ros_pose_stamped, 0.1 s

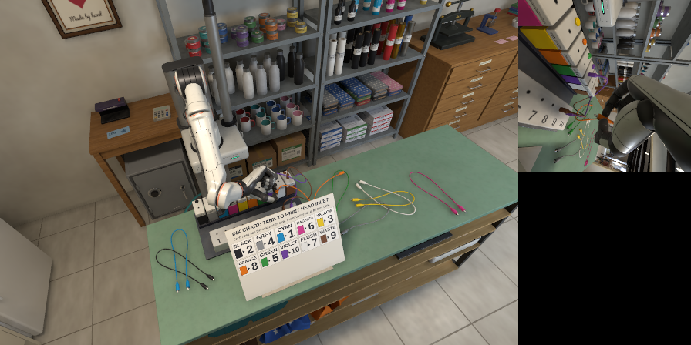R 563 188 1049, 29 75 -59, -94 35 -1, 0, tips 26 53 154, 27 80 157, 9 64 89, -15 61 79, -31 60 72. Base. Camera 1250 -91 1960, -66 20 -73, 36 93 -7
pose: {position: {x: 0.5625, y: 0.1875, z: 1.0490}, orientation: {x: -0.508, y: 0.732, z: 0.255, w: 0.376}}
gripper: {position: 0.0000}
thumb: {thumb_x: 0.0262, thumb_y: 0.0534, thumb_z: 0.1541}
index: {index_x: 0.0273, index_y: 0.0799, index_z: 0.1565}
middle: {middle_x: 0.0090, middle_y: 0.0639, middle_z: 0.0885}
ring: {ring_x: -0.0147, ring_y: 0.0608, ring_z: 0.0793}
little: {little_x: -0.0314, little_y: 0.0595, little_z: 0.0721}
base: {forward: 0.0000, left: 0.0000, turn_left: 0.000}

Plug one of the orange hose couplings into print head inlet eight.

pose: {position: {x: 0.5623, y: 0.1842, z: 1.0185}, orientation: {x: -0.509, y: 0.738, z: 0.244, w: 0.368}}
thumb: {thumb_x: 0.0283, thumb_y: 0.0755, thumb_z: 0.1409}
index: {index_x: 0.0302, index_y: 0.0600, index_z: 0.1451}
middle: {middle_x: 0.0090, middle_y: 0.0639, middle_z: 0.0884}
ring: {ring_x: -0.0150, ring_y: 0.0612, ring_z: 0.0788}
little: {little_x: -0.0308, little_y: 0.0595, little_z: 0.0721}
base: {forward: 0.0000, left: -0.0001, turn_left: 0.000}
